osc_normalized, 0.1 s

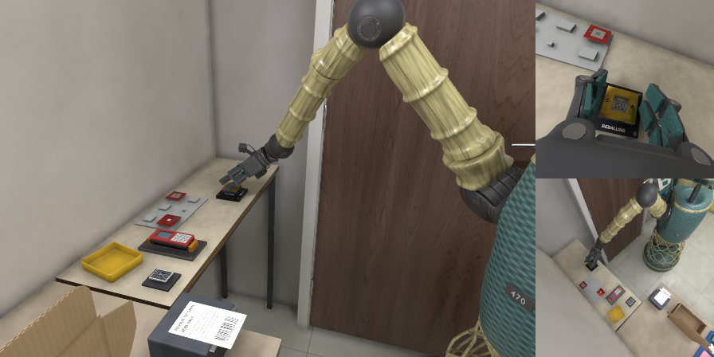R 666 -720 61, 66 -40 -63, -51 -86 1, 63. Base. Camera 825 397 548, -23 -89 -39, -97 25 1

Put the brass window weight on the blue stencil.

[0.000, 0.000, 0.038, 0.000, 0.000, 0.000, -0.12, 0.000, 0.000, 0.000]
